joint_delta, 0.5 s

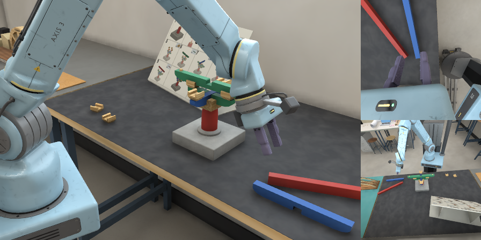R joints 45 28 26 113 132 -43 104, 501 -275 961, 15 -42 -89, -94 -35 0, 35. Torso joints 491. Base. Camera 14 -752 1352, 45 77 -45, 86 -50 0

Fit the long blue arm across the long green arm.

R476606437468350572578500 B500500500
